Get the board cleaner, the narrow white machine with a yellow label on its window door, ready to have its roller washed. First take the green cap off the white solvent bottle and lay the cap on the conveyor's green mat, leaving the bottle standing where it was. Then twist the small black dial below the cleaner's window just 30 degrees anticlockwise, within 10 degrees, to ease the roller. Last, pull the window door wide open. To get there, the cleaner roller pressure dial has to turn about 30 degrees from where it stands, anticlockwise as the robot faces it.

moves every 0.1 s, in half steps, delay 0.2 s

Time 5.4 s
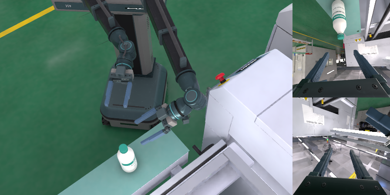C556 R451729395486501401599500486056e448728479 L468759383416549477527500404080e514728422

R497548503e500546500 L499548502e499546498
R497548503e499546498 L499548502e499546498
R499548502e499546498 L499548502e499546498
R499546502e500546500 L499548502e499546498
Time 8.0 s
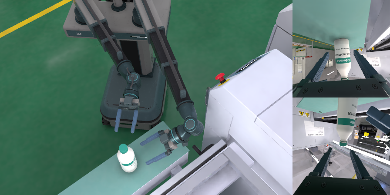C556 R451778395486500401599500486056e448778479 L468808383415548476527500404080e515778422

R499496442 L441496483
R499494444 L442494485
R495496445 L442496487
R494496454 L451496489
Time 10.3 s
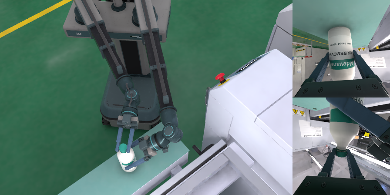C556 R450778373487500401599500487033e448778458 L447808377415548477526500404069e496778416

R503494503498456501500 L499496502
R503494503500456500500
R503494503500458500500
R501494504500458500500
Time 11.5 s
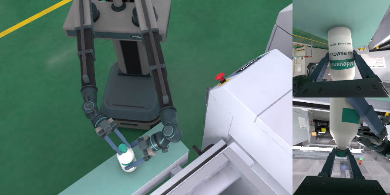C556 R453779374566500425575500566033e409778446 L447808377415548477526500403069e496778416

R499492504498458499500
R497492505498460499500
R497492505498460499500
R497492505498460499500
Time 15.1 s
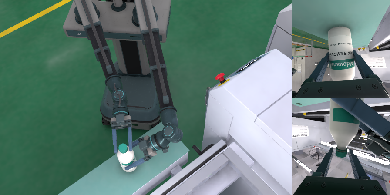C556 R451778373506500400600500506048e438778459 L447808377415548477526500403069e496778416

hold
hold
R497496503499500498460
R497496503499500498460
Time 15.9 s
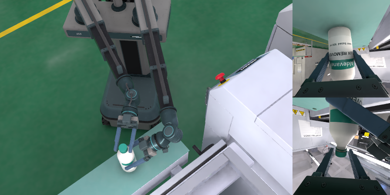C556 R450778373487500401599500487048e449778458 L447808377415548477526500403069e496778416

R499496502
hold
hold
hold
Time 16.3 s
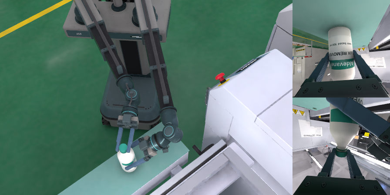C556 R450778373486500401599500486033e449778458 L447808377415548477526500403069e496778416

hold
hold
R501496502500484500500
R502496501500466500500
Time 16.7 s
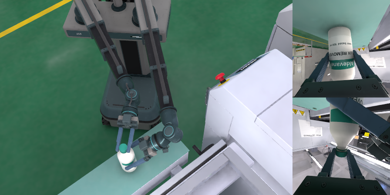C556 R450778373486500401599500486033e449778458 L447808377415548477526500403069e496778416

R501494502500458500500
R502494501500458500500
R502494501500460500500
R502496501500460500500
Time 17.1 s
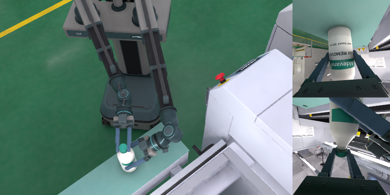C556 R451778373505500400600500505033e439778459 L447808376415548477526500404069e496778416

R502494501500460500500
R503494503498460501500
R501494504498460501500
R501494504498458501500
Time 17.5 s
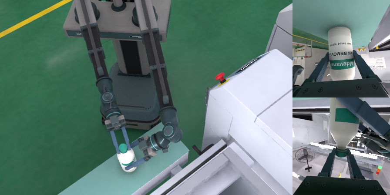C556 R452778373534500406594500534033e424778456 L447808376415548477526500404069e496778416

R501494504500458500500
R501494504499460498500
R501494504498460501500
R501494504498460501500
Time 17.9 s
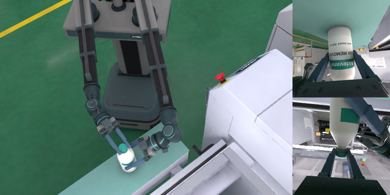C556 R453778374560500420580500560033e411778449 L447808377415548477526500404069e496778416

R499494504499460498500
R499494504498460499500
R499494502498460499500
R499494504498458499500
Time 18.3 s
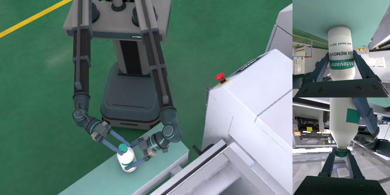C556 R454779375581500441559500581033e401778437 L447808377415548477526500403069e496778416

R497494503498458499500
R497494503498460499500
R497494503498460499500
R497494503498462499515
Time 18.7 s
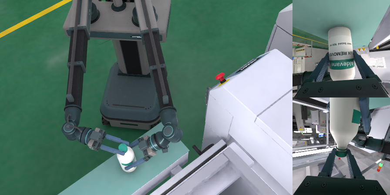C556 R454779376595500468532500595033e394778421 L447808377415548477526500403069e496778416

R497494503498474499500
hold
R496494499
hold
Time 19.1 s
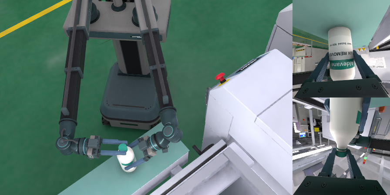C556 R454779377600500493507500600033e392778406 L447808376415548477526501403069e496778416

hold
R501494502500502500500
R500494500500516500500
R499494498500530500500
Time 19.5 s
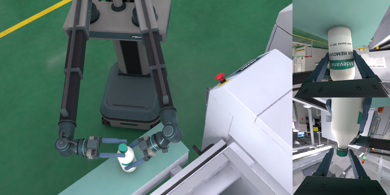C556 R454778376600500493507500600048e391778406 L447808377415547477526500403069e496778416

R500494500500540500500
R499494498500542500500
R498494499500542500500
R495496497500542500500
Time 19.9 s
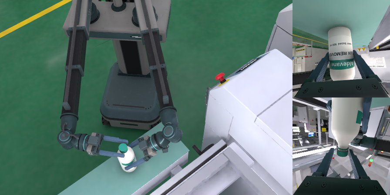C556 R454778376597500476524500597048e393778416 L447808377415548477526500403069e496778416

R497496497500542500500
R498496499500542500500
R495494497500542500500
R496496499500542500500
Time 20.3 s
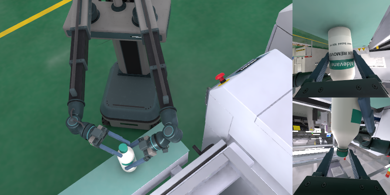C556 R453778375586500448552500586048e399778432 L447808377415548477526500403069e496778416

R496496499500542500500
R496496499500542500500
R496496499500542500500
R496496499500542500500
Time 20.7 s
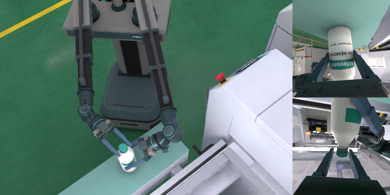C556 R453778374567500425575501567048e408778446 L447808377415548477526500403069e496778416

R494496500500542500500
R494496500500542500500
R494496502500540500500
R494496502500540500500
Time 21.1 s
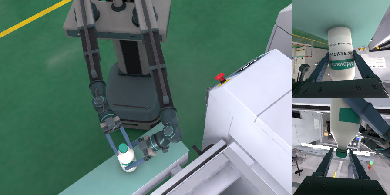C556 R452778373542500409591501542048e420778455 L447808377415548477526500403069e496778416

R494494502499540498500
R494496502499542498500
R492496502500542500500
R492496502500542500500
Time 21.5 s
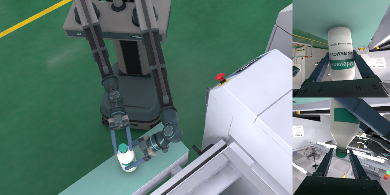C556 R451778373514500401599500514048e434778459 L447808377415548477526500403069e496778416

R495496504500530500500
hold
hold
R497494503500500500460
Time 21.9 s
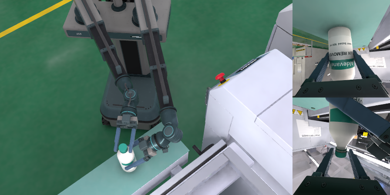C556 R450778373487500401599500487048e448778458 L447808377415548477526500403069e496778416

R499496502500500500460
R499496502500500500460
hold
R499494502500500500466
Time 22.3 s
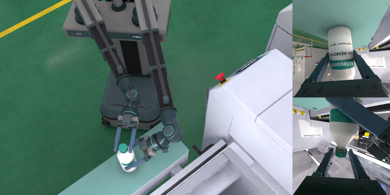C556 R450778373486500401599500486048e449778458 L447808377415548477526500403069e496778416

hold
R499494502500498500500
R501494502500486500500
R502494501500470500500
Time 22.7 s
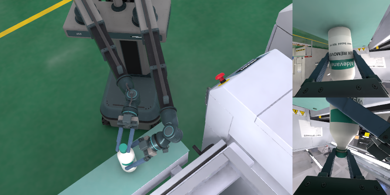C556 R450778373486500401599500486032e449778458 L447808377415548477526500403069e496778416

R502494501500460500500
R502494501498458501500
R502492501498460501500
R502494501500462500500
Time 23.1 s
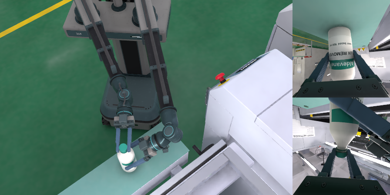C556 R451778373504500400600500504032e440778459 L447808376415548477526500404069e496778416

R501494504500462500500
R503492503498460501500
R503492503498458501500
R503492503498458499500
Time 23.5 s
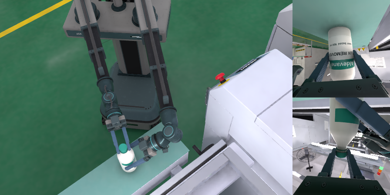C556 R452778373532500405595500532032e425778457 L447808376415548477526500404069e496778416

R501492504498460499500
R501492504498460501500
R501492504498460499500
R501492502498458499500
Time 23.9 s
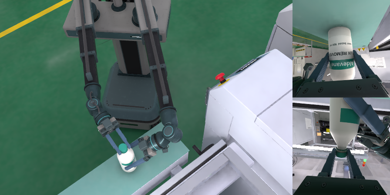C556 R453779374559500419581500559032e412778449 L447808377415548477526500404069e496778416

R499492504498460499500
R499492504498460499500
R499492504498460499500
R499492502498458499500
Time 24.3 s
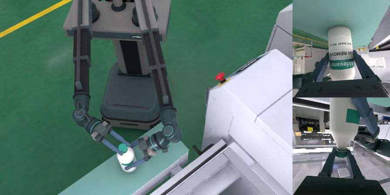C556 R453779375578501437563500578032e402778437 L447808377415548477526500404069e496778416

R499492502498460499500
R497492503498460499500
R497492503498460499500
R497494505498460499500
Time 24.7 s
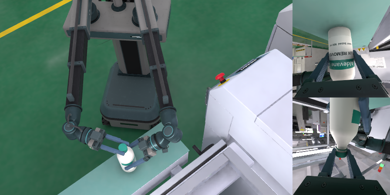C556 R454779376594501466534500594032e395778422 L447808377415548477526501403069e496778416

R497492503499472498500
R498488501499486496500
R498488501
hold
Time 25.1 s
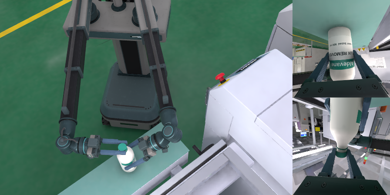C556 R454778377600500490510500600032e392778407 L447808377415548477526500403069e496778416

hold
R498486499501502496500 L501496502500500500511
R498478499500502492500
R498474501499500490500
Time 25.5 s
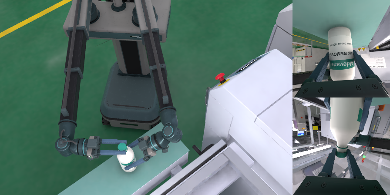C556 R454777377600498494506500600032e391778406 L447808377415548477526500403069e496778416

R498476499499502490500
R487478491500514492500
R472484483499526496500
R461492480499532498500
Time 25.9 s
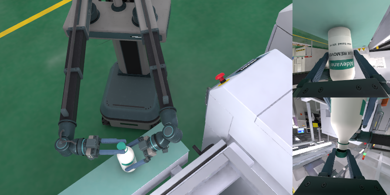C556 R454774376599492493507500600032e391778406 L447808376415548477526500403080e496778416

R457496479500534500500 L503494503
R451500480501536502500 L517494508
R447502481501536504500 L537496513
R444506484501534504500 L562498522499496498500
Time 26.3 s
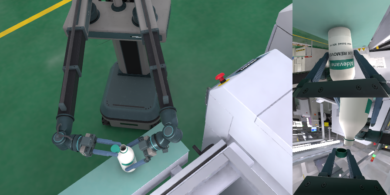C556 R447773372596491473527500596032e387778414 L447808377415548477526500403080e496778416

R442508485504534505500 L579504532501490496500
R440516487507532509500 L580510542502478493500
R445522490507528511500 L569516545506468490500
R464516496504518507500 L558516552506464490500
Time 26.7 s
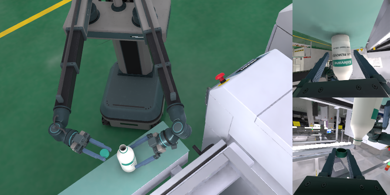C556 R435774368586494450550500587032e382778424 L459809380417549474529500404080e506778421

L555514555504462491500
R499498502 L549510559504460493500
R501496502500500500500 L548506561503460495476
R499496502 L549504563501460496500
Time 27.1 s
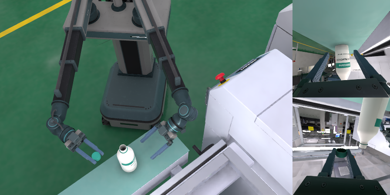C556 R428778367579500439561500579032e380778430 L472813390428555457551501414080e510778442

L547502564501460496500
L545502566501462496500
L545502566501462496500
L547502566500462494500
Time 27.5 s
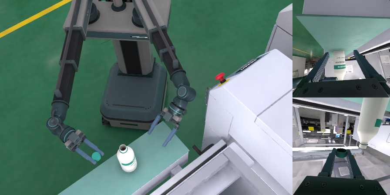C556 R428778367579500439561500579032e380778430 L482814403445558440574500433076e509778465

L550502567500460492500
L552504569502460491500
L553508571504462491500
L555510570506462490500
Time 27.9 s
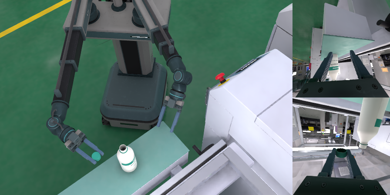C556 R428778367579500439561500579032e380778430 L492816416466560428589497455056e505778486

L554512568507462488500
L556514568509464487500
L556518568513464488500
L555520566516464489500
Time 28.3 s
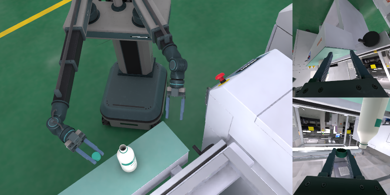C556 R428778367579500439561500579032e380778430 L504818430491564424598492481056e501778502

L553520564516466491500
L552522560519466493500
L553522556521466492500
L553520550521466494500
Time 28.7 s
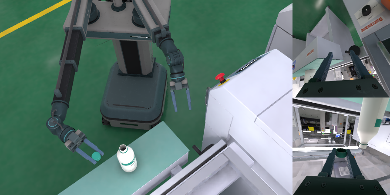C556 R428778367579500439561500579032e380778430 L515823444514571431599485505056e498778511

L552518544520464497500
L553516535518464497500
L557510528514462498500
L565504519510462497500
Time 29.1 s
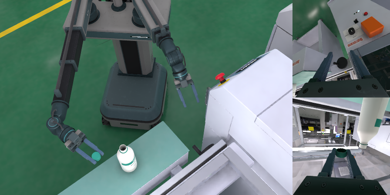C556 R428778367579500439561500579032e380778430 L527827454532579448594479526056e498778511

L563498512507464494500
L541496505505476495500
L515496502501490498500
hold
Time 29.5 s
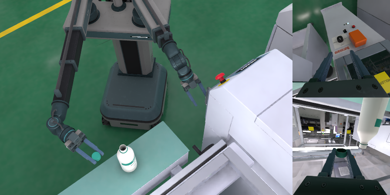C556 R428778367579500439561500579032e380778430 L539829458546581464584474548056e502778504

hold
hold
L499496502
R501496502 L497496503
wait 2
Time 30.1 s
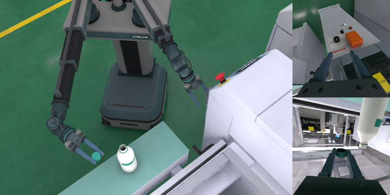C556 R428778367579500439561500579032e380778430 L541829458548581467581473552056e502778503

hold
R501498502 L499500502
R501506502e500510500 L499508502e500510500
R499518502e500524500 L501520502e500524500
R499532502e500536500 L501532502e500536500
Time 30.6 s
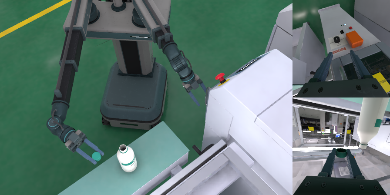C556 R428778366579500439561500579032e380778430 L541829458548581467581473552056e502778503

R499544502e500542500 L501544502e502542499
R501552502e500546500 L499552502e505546496
R499554502e500546500 L499556502e505546495
R499552502e500546500 L499554502e503546497
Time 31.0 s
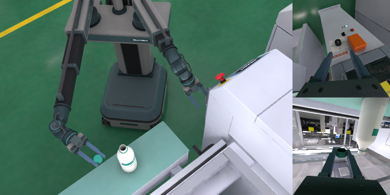C556 R428786366579500439561500579032e380784430 L541837458548581467581473552056e502784503

R499548502e500546500 L501550502e501546498
R499548502e500546500 L501550502e501546498
R501546502e500546500 L498550501e499546498
R501548502e500546500 L498552501e501546498
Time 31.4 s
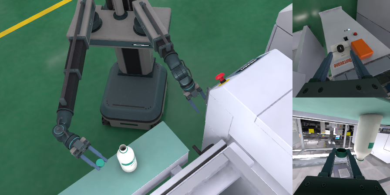C556 R428797367579501439561500579032e380795430 L541848459547582468582474551056e503795502

R499546502e500546500 L499550502e499546498
R499548502e500546500 L501550502e502546499
R499546502e500546500 L499550502e500546500
R501548502e499546498 L498550501e501546498
